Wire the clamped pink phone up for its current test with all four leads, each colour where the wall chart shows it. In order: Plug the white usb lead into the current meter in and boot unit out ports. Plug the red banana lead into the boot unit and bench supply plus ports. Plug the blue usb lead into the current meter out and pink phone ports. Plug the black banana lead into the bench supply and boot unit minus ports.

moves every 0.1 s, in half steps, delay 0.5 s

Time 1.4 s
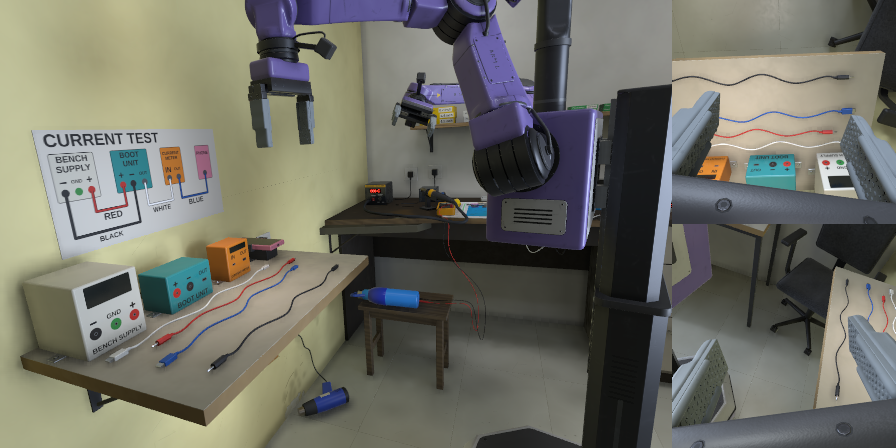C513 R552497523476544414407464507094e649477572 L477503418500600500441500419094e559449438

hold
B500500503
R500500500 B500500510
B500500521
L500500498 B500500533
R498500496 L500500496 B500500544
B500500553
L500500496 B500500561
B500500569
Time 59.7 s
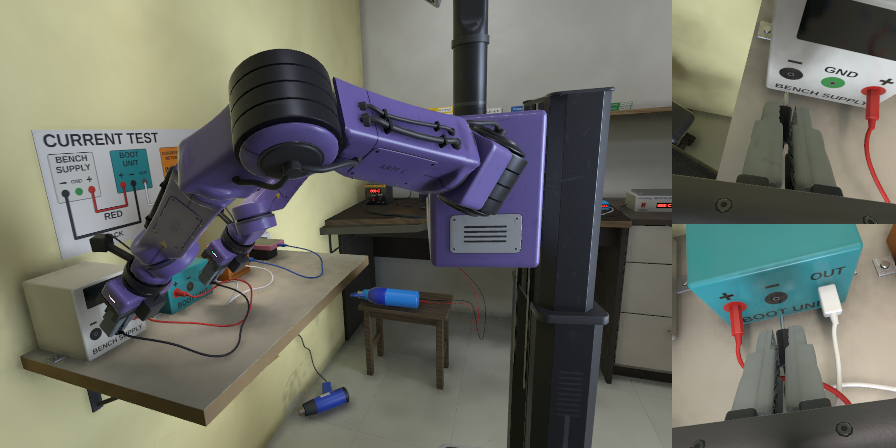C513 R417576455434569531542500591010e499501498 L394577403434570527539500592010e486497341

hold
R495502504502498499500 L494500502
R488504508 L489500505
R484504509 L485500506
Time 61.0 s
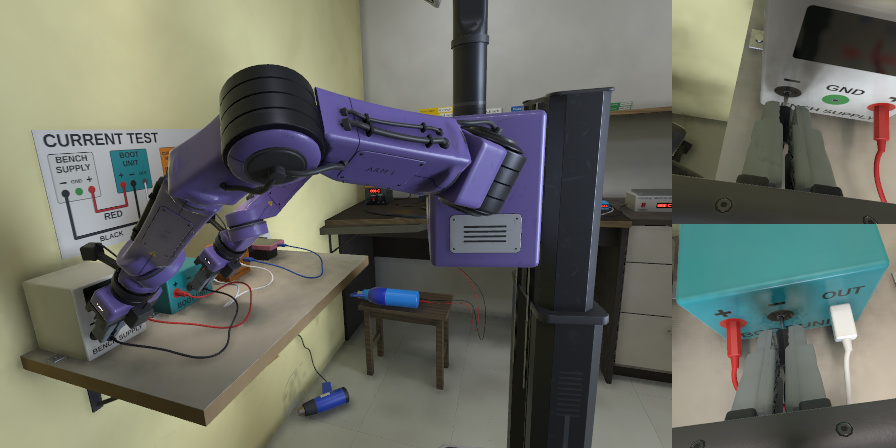C513 R412579458433569529539500592010e498504499 L389579405435570529541500591010e483498346

R474502518 L473502516
hold
R482502516
R483502513 L482500511503502503500
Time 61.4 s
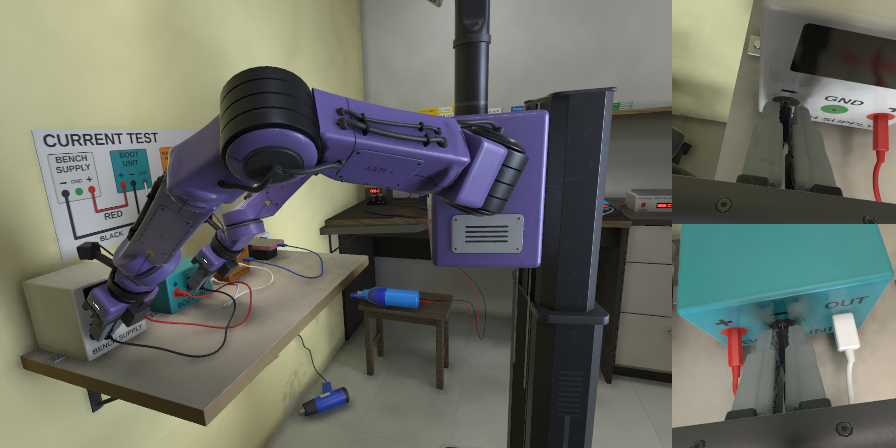C513 R411579458434569528539500592010e498505499 L388579406435571528540500592010e481497349

R492502509e501492496 L491500507
R501502502e502486493 L500500500
R504500501 L504500499
R504500501 L504498499
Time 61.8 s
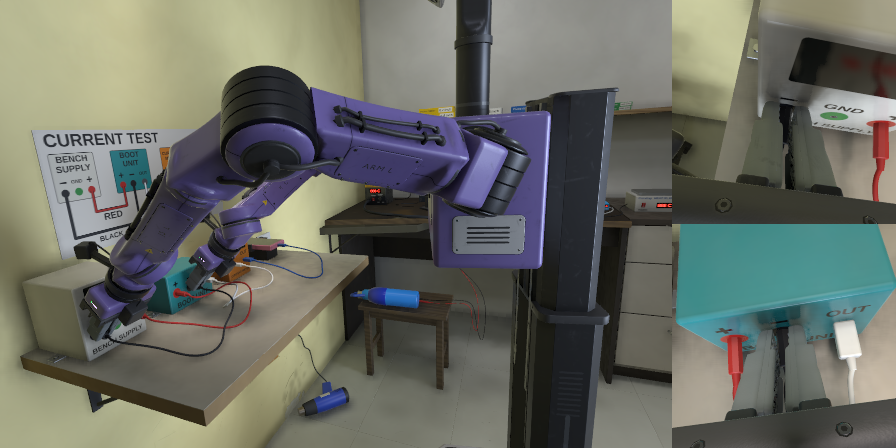C513 R409579459434570528539500592010e498506499 L386579406436571528540500592010e480497351

R504500501 L504498499
L502498501500500500500
R502500499 L504498499
hold
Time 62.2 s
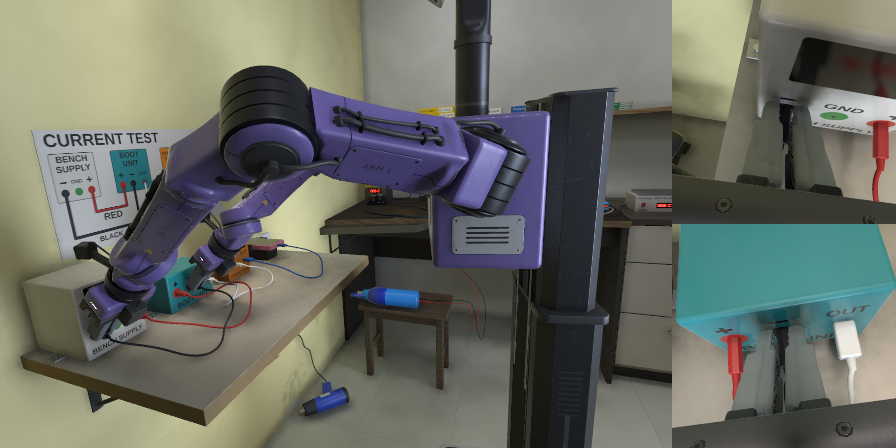C513 R409579459434569528539500592010e498504499 L386579406435571529540500592010e481497349

hold
hold
R504500499 L502498499 B500500500
hold
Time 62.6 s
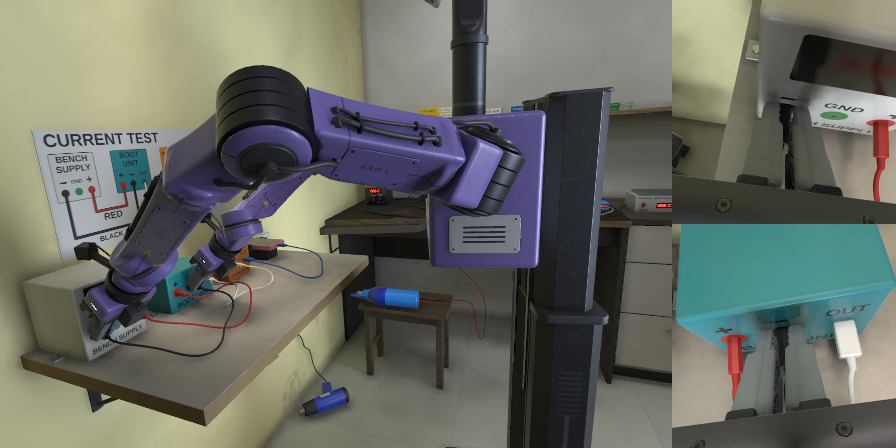C513 R409579459433569528539500592010e498504498 L386579406435570529540500591010e481497349

hold
hold
R504500499499500498511 L502498499500500500511
hold
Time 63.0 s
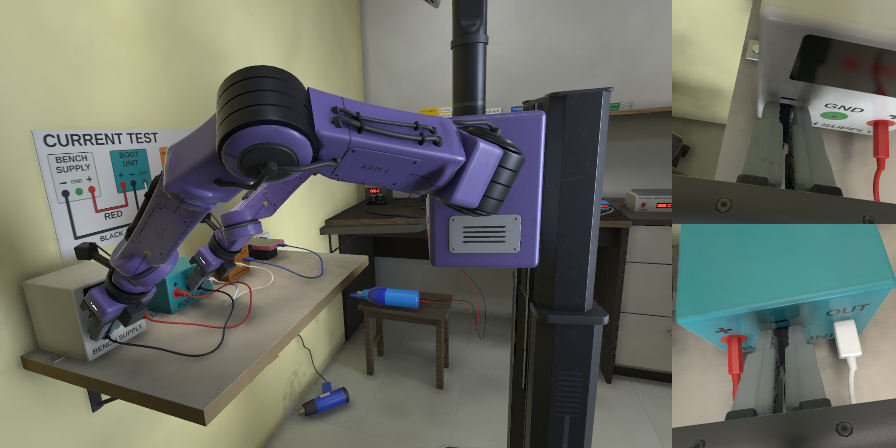C513 R409579459433569529539500592010e498504498 L386579406435570529541500591010e481497348

hold
R500498500500500500500
R502492499 L504492499
R512472497 L513474494
